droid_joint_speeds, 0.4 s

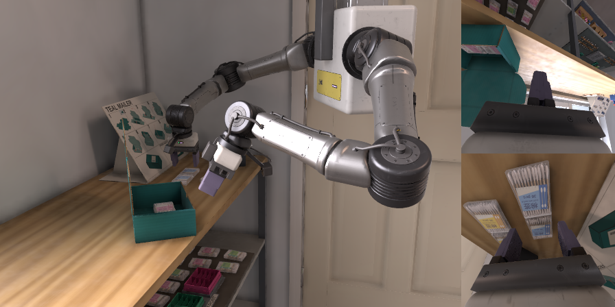R joints 71 42 -96 95 71 -85 164, 509 -259 62, -7 -20 -98, 95 -31 0, 66. L joints 23 58 -31 127 42 -82 44, 465 318 160, 50 -3 -87, 7 100 1, 0. Torso joints 375. Base. Camera 518 1241 483, -11 -96 -26, -99 12 -2

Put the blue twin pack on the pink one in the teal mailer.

[-0.01, 0.00, 0.00, -0.01, 0.00, 0.01, -0.01, 0.30, 0.00, 0.00, 0.00, 0.00, 0.00, 0.00, 0.00, 1.00, 0.000, 0.000, 0.000, 0.000]
